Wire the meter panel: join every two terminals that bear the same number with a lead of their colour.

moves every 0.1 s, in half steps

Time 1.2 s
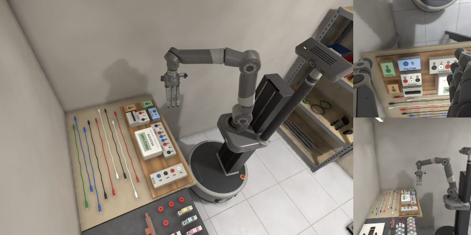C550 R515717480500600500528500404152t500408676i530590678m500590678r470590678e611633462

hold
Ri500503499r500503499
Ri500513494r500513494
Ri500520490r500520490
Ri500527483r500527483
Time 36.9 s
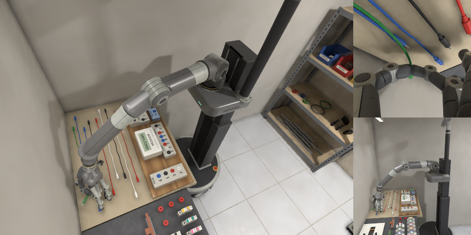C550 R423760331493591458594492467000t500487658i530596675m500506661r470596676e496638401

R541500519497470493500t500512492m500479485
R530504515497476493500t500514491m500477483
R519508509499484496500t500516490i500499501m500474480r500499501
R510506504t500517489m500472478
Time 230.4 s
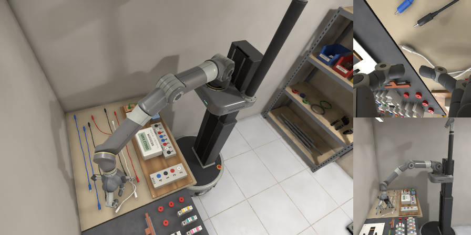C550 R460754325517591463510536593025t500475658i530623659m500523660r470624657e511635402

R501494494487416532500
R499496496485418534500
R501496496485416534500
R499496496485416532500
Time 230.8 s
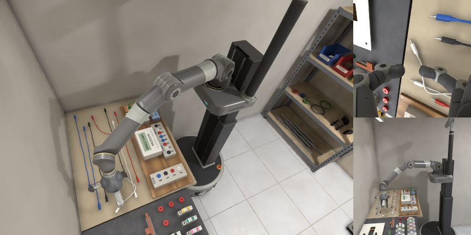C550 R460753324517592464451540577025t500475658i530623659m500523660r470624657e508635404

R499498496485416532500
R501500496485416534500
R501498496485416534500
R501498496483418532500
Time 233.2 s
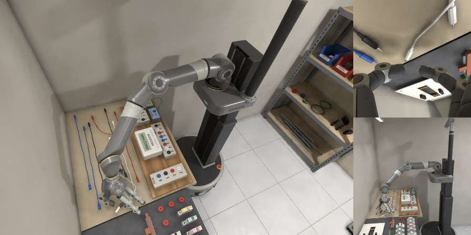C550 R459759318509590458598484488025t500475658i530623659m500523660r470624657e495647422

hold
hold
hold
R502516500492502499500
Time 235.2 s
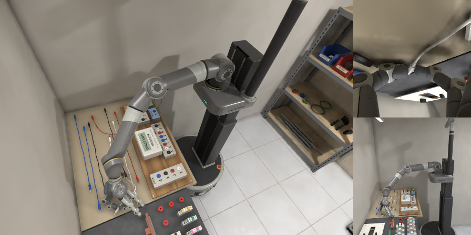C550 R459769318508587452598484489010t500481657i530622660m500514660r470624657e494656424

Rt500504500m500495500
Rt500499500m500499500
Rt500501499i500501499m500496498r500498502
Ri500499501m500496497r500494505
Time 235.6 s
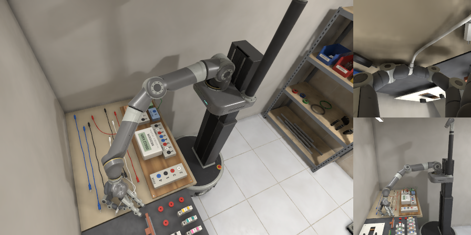C550 R459769318509587452598484489005t500483657i530621660m500511660r470623658e494656424

Rt500503499i500498501m500495498
Ri500497502m500495498r500494505
Rt500504498i500495504m500494497r500492506
Rt500505498i500492506m500493496r500492506
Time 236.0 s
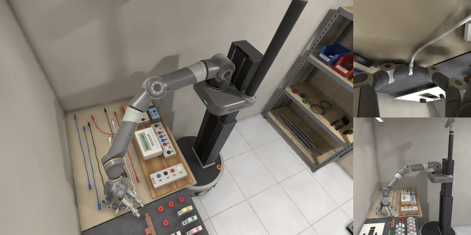C550 R459769318509587452598484489005t500483657i530618663m500511660r470616664e494656424

Ri500492506m500492496r500492505
Rt500506498i500493505m500491496r500494504
Rt500506497i500495503m500490495r500494503
Rt500507497r500494503
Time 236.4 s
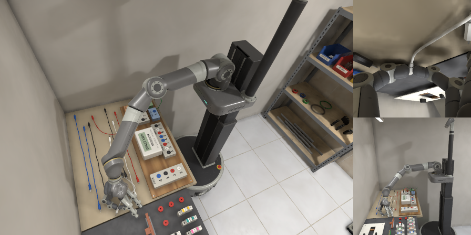C550 R459769318509587452598484489005t500483658i530608669m500511660r470606671e494656424

R500496500t500507496i500497502m500489494r500495503
R500492500i500495503m500488493r500495503
R500486500t500508496i500494503r500495503
R500482500t500505497i500495503m500492496r500494503
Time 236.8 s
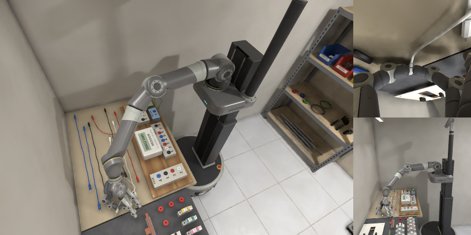C550 R459767318509587452598484489004t500483658i530603673m500511660r470600674e493654424

R500478500t500504498i500495503m500493497
R500478500i500495502r500496501
R500486500i500497501
Ri500498501
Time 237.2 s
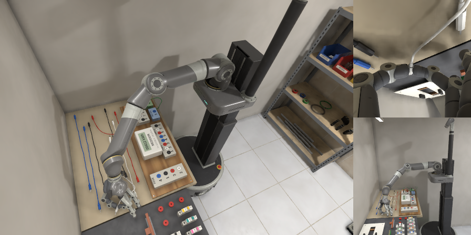C550 R460764318509587452598484489004t500483658i530598675m500511660r470595676e493651425

Ri500497501
hold
R500496502t500506497i500499500m500492496r500501500
R501480506t500508495i500502499m500488493r500502500e492486515
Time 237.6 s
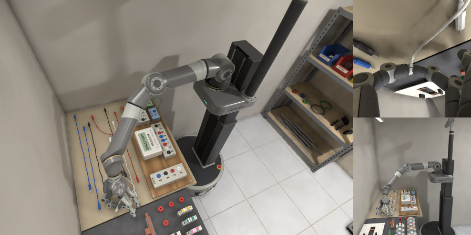C550 R460763318509587452598484489004t500483658i530595676m500511661r470596676e493650425

R500460514502498500500t500509495i500501500m500487492r500501500e491466517
R501446531510492501500m500486492r500499500e496444512
R505444547518486505500t500510494i500499501m500485491
R504448565525480508500
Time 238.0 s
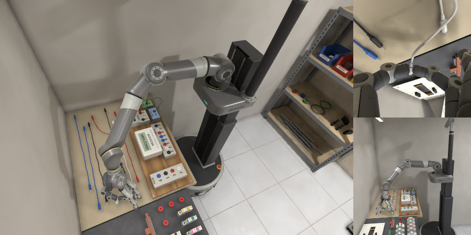C550 R460752326509591461599488495004t500483658i530596676m500511660r470595676e492639428

R506454580531476507500t500512493i500499500m500482489
R507460586535476507500t500514492m500480487
R509468590535476509500t500515490m500477485r500500501
R508474592535476509500t500517489m500475483
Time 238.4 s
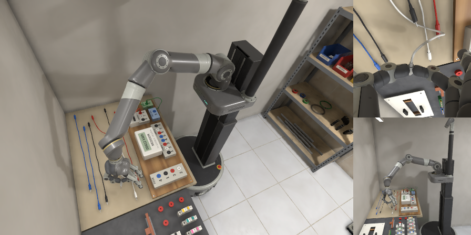C550 R461744343508598482599494509004t500483659i530595676m500511660r470595676e495623429

R508476594535478509500
R508480594535478511500t500518488m500474482
R510484595535478511500m500473481r500500499
R510486597533480511500t500518487
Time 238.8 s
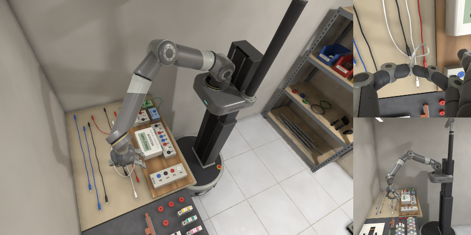C550 R463739368499599510596499526004t500483659i530595676m500511661r470595676e500610428

R509488598533482511500
R509490598533482511500
R509492598532482513500
R509494598532482513500
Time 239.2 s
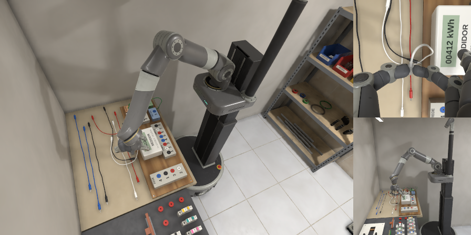C550 R465737387488595529593500538004t500483659i530595676m500511661r470595675e507600427

R511496601532482513500
R511496601530482515500r500499501
R509498598530484515500e525484482
R511500601530484515500e521492479
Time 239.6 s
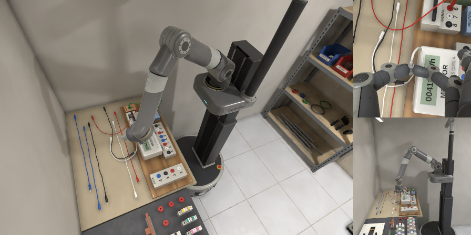C550 R467736413472583548586499551004t500483659i530595676m500511661r470595676e513595424

R509502602528484516500
R511504603528484516500
R513508603528484516500
R511512601526484518500
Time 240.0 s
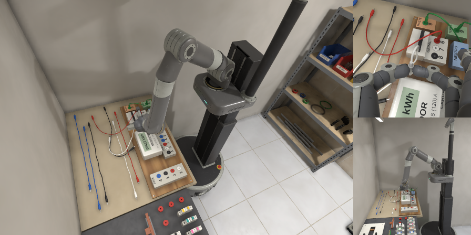C550 R469737436456568559579499561004t500483659i530595676m500511661r470594676e517595418

R509514600526484518500
R511518601526484518500e499554455
R509524598524484518500
R507532586520486515500
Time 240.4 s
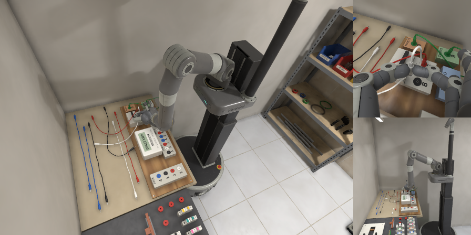C550 R470741458441551563571497570004t500483659i530595676m500511661r470594676e517605409

R508536568516490513500
R506536543509494507500
R502534525t500517488i500499501m500475483
R500520510t500516489i500498501m500477485r500499500
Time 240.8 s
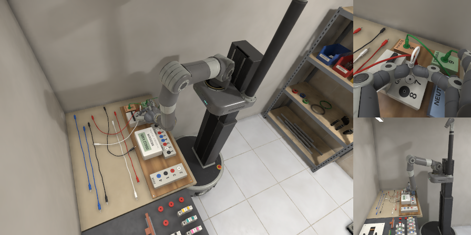C550 R471748466436544563569496572004t500483659i530595676m500511661r470594676e515620403

Rt500512491i500495502m500482489r500496502
Rt500509494i500496501m500487493r500497501
Ri500499500r500499500
Ri500508496r500509496
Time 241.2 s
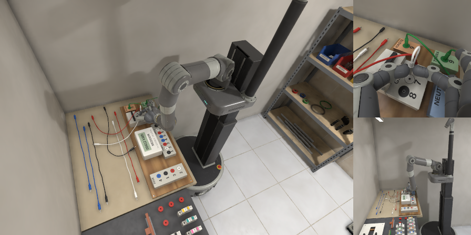C550 R471748466436545563569496572004t500484659i530591677m500511661r470592677e515621402

Ri500517492r500517492
Ri500516491r500516491
Ri500516490r500516490
Ri500515489r500515489
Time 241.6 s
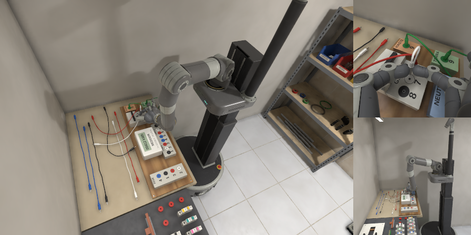C550 R471748466436545563569496572004t500484659i530609668m500511661r470610668e515621403

Ri500512491r500513490
Ri500508494r500510492
hold
Ri500503498r500504497
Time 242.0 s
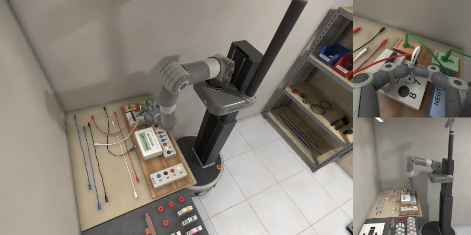C550 R471748466436545563569496572004t500484659i530621659m500511661r470624657e515621403

hold
hold
R505506497
R507510495
R505510497
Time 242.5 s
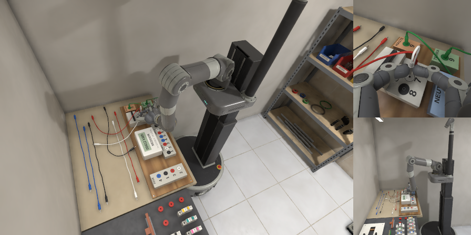C550 R472750465436544563569496572004t500484659i530623658m500511661r470626656e515622402

R502508498
R500506500
R500506500
R500506502
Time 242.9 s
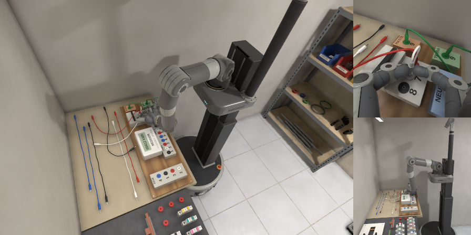C550 R472751465436544563569496572004t500484659i530623658m500511661r470626656e515624401

R500504502
R498504502
hold
R500504500
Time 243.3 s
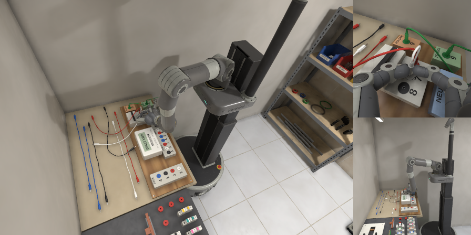C550 R472752466436545563569496572004t500484659i530623658m500511661r470626656e514625401

hold
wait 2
R500502500
hold
R500504500
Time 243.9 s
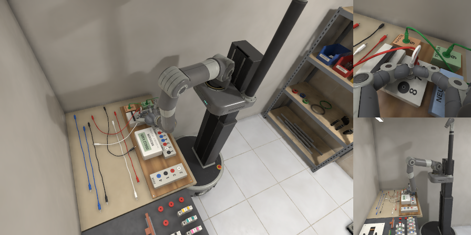C550 R472753466436544563569496572004t500484659i530623658m500511661r470626656e514625401

hold
R500504500
hold
R500504500
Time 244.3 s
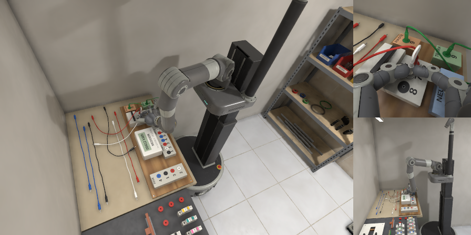C550 R472753466436544563569496572004t500484658i530623658m500511661r470626656e514626401

R500504500
R500504500
R500504500
R500504500
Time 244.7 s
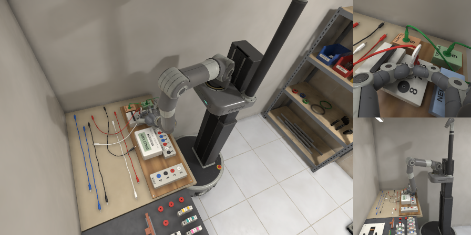C550 R472754466436544563569496572004t500484658i530623658m500511661r470626656e514626401

R500504500
R500504500
R500504500500500500500
hold
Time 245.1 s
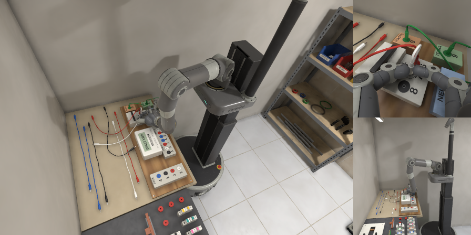C550 R472754465436544563569496572004t500484658i530623658m500511661r470626656e514627401

hold
Rt500495500i500502499m500509499r500499501
R500500502t500494500m500511498
R497494504504502499500t500493500m500512498
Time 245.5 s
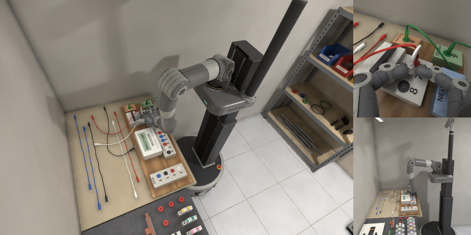C550 R472754466437544563569496572015t500480658i530625656m500518659r470625656e514627401

R495488505509502495500t500494500m500504500
R495486507509502493500t500497500m500499501e495490509
R495486507509502495500t500501500
hold
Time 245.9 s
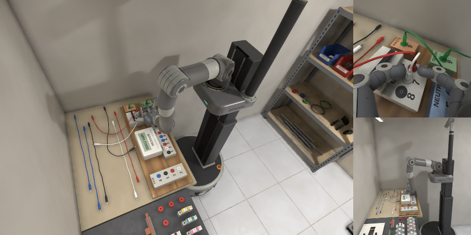C550 R471751467439542567570488571019t500477658i530625657m500519660r470625657e514625402

hold
R500498500
hold
hold
hold
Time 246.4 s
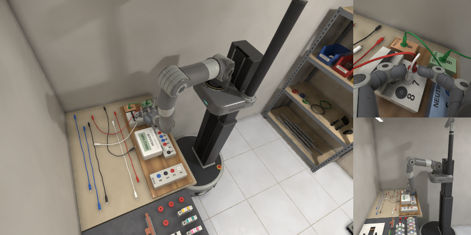C550 R471751467439542567570488571017t500478658i530625657m500519660r470625657e514625402

Rt500504500m500495500
hold
Rt500504500m500495500
Rt500504500m500495500
